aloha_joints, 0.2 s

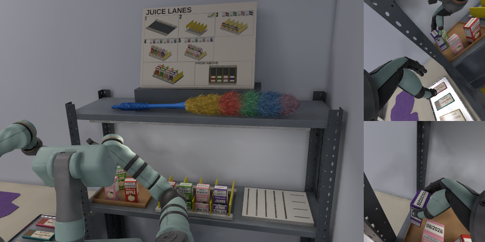R joints 96 22 -30 89 68 -112 129, 645 65 150, 27 61 -75, 94 -34 6, 43, tips 12 11 105, 17 66 105, 3 66 105. L joints 122 85 -60 116 130 -110 90, 492 209 187, 0 0 -100, -99 13 0, 48, tips 12 -9 104, 17 -70 105, 4 -70 105. Torso joints 123. Base. Camera -478 -273 648, 96 1 -29, -1 -100 -4
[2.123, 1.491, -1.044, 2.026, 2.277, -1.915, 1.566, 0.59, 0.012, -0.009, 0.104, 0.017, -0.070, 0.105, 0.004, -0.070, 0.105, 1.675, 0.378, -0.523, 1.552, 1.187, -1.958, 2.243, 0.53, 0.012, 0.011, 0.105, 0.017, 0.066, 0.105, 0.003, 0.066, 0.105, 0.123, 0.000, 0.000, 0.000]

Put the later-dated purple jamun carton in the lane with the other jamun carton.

[2.123, 1.491, -1.044, 2.026, 2.277, -1.915, 1.566, 0.59, 0.012, -0.009, 0.104, 0.017, -0.070, 0.105, 0.004, -0.070, 0.105, 1.669, 0.413, -0.489, 1.587, 1.148, -1.896, 2.208, 0.35, 0.015, 0.034, 0.100, 0.017, 0.052, 0.103, 0.004, 0.057, 0.103, 0.123, 0.000, 0.000, 0.000]
